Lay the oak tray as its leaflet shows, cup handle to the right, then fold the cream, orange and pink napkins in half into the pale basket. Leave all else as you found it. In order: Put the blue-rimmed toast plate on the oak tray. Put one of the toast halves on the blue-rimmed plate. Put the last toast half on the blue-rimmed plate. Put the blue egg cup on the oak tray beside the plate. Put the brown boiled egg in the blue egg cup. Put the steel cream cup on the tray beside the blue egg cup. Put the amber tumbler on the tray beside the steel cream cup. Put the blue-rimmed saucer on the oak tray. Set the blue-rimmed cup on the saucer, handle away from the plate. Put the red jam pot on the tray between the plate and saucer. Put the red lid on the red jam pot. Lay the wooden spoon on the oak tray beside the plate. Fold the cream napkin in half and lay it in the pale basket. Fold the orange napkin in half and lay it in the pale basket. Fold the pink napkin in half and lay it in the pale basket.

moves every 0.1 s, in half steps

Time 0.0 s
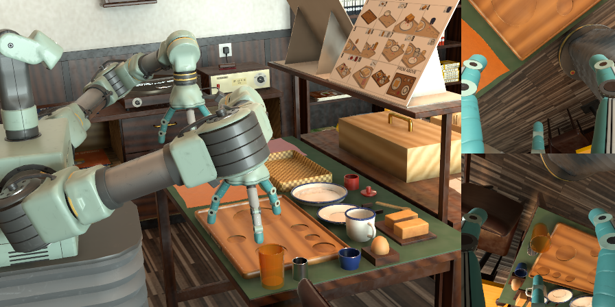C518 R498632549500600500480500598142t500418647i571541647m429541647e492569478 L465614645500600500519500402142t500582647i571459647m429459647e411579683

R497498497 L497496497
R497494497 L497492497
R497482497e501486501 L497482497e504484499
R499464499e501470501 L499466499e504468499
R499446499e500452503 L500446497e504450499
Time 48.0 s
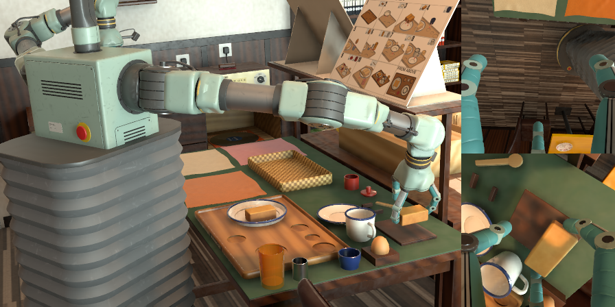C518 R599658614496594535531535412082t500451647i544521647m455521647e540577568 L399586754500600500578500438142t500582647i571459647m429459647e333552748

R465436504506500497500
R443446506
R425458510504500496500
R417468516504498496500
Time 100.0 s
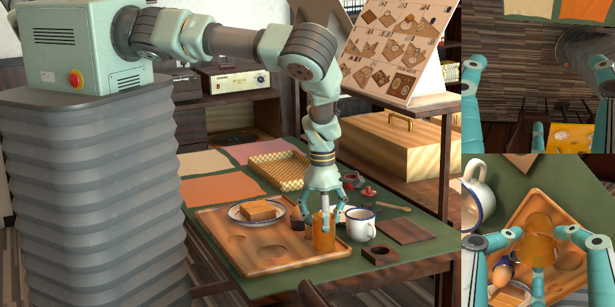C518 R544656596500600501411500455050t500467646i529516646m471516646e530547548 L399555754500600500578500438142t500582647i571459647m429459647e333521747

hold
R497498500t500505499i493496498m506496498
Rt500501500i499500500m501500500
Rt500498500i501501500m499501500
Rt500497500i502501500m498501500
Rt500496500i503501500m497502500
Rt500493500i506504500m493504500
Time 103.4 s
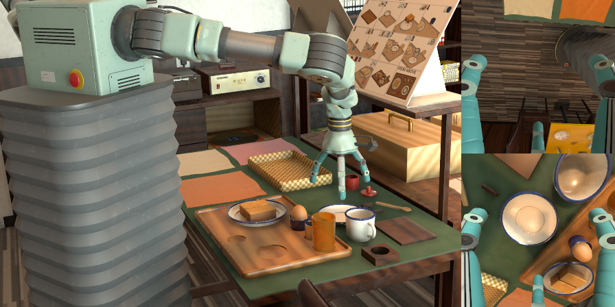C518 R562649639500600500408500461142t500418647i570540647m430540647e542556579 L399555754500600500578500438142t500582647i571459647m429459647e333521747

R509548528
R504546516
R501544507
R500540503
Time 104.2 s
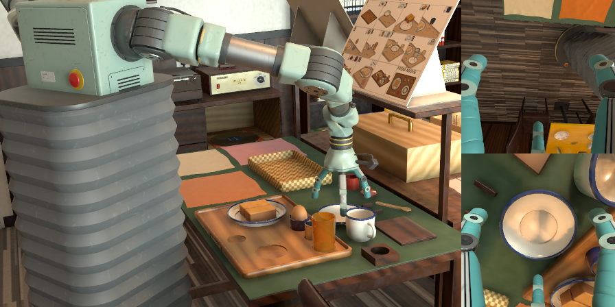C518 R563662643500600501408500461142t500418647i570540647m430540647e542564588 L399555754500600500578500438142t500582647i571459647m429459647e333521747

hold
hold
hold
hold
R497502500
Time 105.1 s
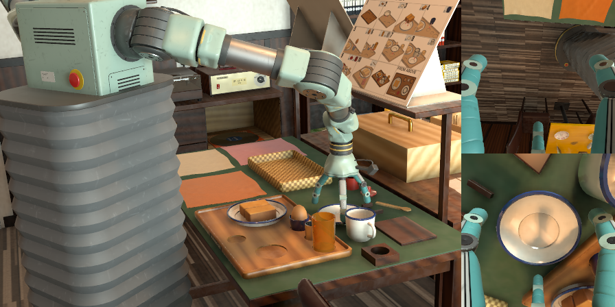C518 R563666643500600501408500461142t500418647i570540647m430540647e541566589 L399555754500600500578500438142t500582647i571459647m429459647e333521747

R497526497
R497524497
R499522499
R499518499
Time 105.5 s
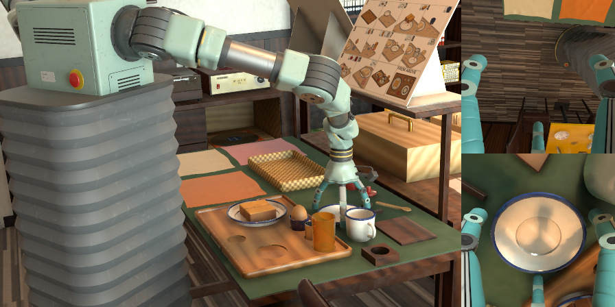C518 R563671643500600501408500461142t500418647i570540647m430540647e540568590 L399555754500600500578500438142t500582647i571459647m429459647e333521747

R499514499
hold
hold
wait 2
Rt500508500i493496500m507496500
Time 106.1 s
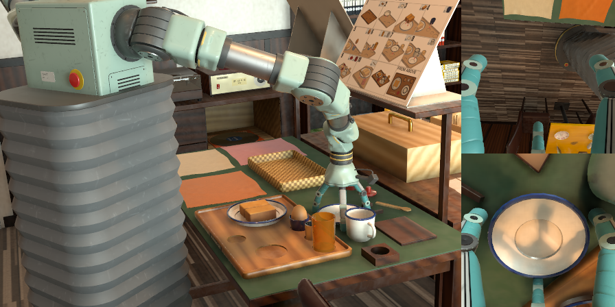C518 R563672643500600501408500461142t500419647i570540647m430540647e540570591 L399555754500600500578500438142t500582647i571459647m429459647e333521747

Rt500512500i490494500m510494500
Ri491495500m510495500
Rt500508499i491495499m509495499
Rt500506500i502501500m499501500
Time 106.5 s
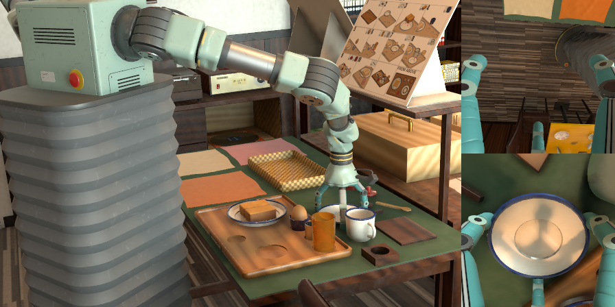C518 R563672643500600501408500461124t500430646i561535646m440535646e540570591 L399555754500600500578500438142t500582647i571459647m429459647e333521747

Rt500499501i495497501m505497501
Rt500504503i487493503m513493503
Rt500508503i479488503m521487503
Rt500511502i482490502m519489502
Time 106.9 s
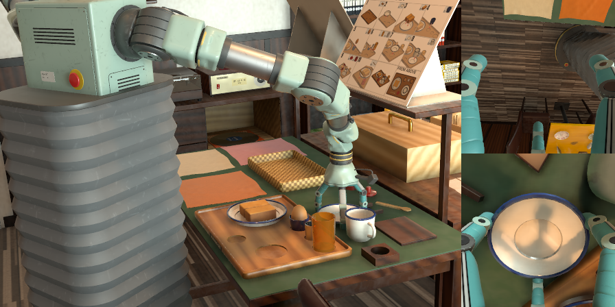C518 R563672643500600501408501461122t500429648i559533647m441533647e540570591 L399555754500600500578500438142t500582647i571459647m429459647e333521747

Rm517491502
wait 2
R499492499
R499484499
R499474499
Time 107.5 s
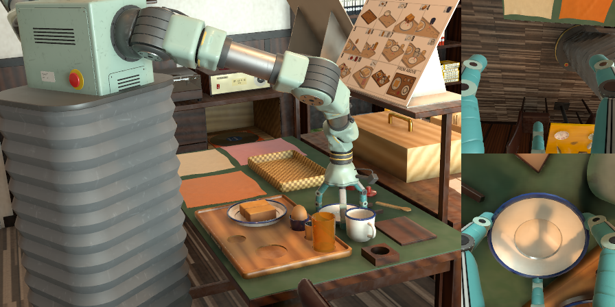C518 R563672643500600501408500461121t500429648i559533647m441533647e540569591 L399555754500600500578500438142t500582647i571459647m429459647e333521747

R499466499
R499460499
R496454499
R497454500
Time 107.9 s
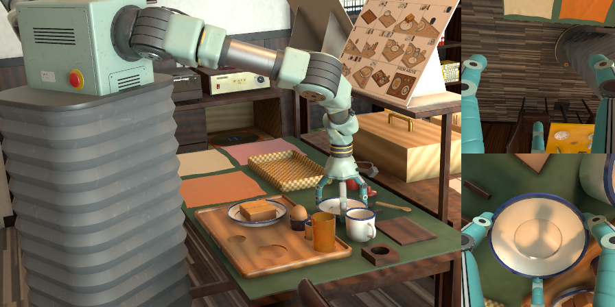C518 R563666643500600501408501461121t500429648i559533647m441533647e541566589 L399555754500600500578500438142t500582647i571459647m429459647e333521747

R497456497
R497470497i484490502m517491502
R499482499
hold
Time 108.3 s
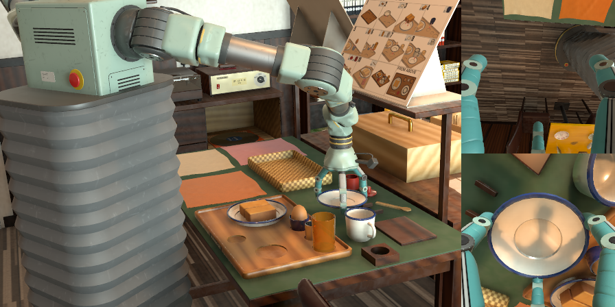C518 R563661643500600501408501461121t500429648i559533647m441533647e542563587 L399555754500600500578500438142t500582647i571459647m429459647e333521747

hold
hold
R497486500
R496474499
R496462499
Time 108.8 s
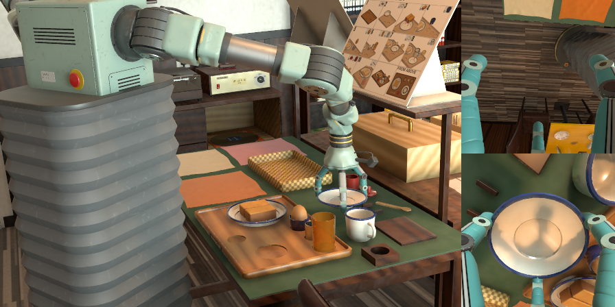C518 R563660643500600501408500461121t500429648i559533647m441533647e542563586 L399555754500600500578500438142t500582647i571459647m429459647e333521747

R494452497
R491444497
R489438492e506462483
R477440480500502500500e503464472
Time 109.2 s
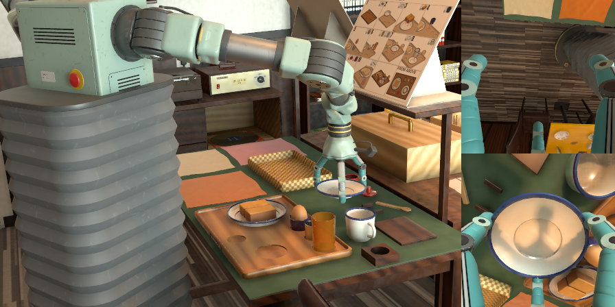C518 R562652642500600501408501461121t500429648i559533647m441533647e542558583 L399555754500600500578500438142t500582647i571459647m429459647e333521747

R463446469499504501500
R449462455499508501500
R440476447500508500500i484490502m516490502
R435490441500508500500
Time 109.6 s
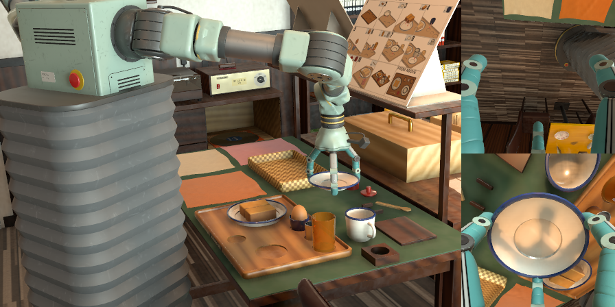C518 R557646638500600500407500464121t500429648i560533647m441533647e542553575 L399555754500600500578500438142t500582647i571459647m429459647e333521747

R432496438500508500500
R432498438499508501500
R432496438500510500500
R432496438500510500500
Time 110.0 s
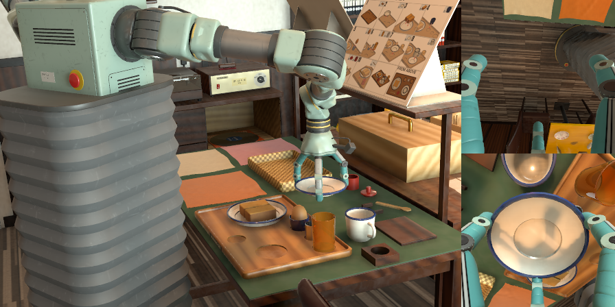C518 R546645627500600500405500469121t500429648i560532647m441532647e539552565 L399555754500600500578500438142t500582647i571459647m429459647e333521747

R432496438500508500500
R433498437500508500500
R433498437500508503500
R433498437500508503500
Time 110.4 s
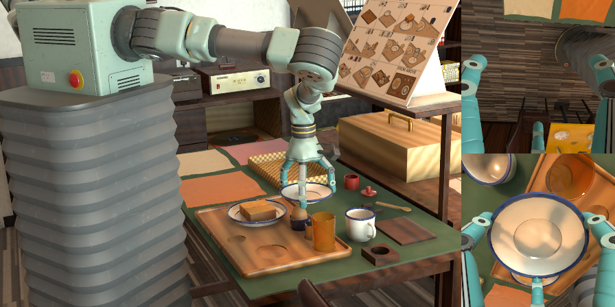C518 R535645617501600500404501473121t500429648i560532647m441532648e535549556 L399555754500600500578500438142t500582647i571459647m429459647e333521747

R432496438500508503500
R432496438500508500500
R432496438500510500500i485489502
R433498440500510500500
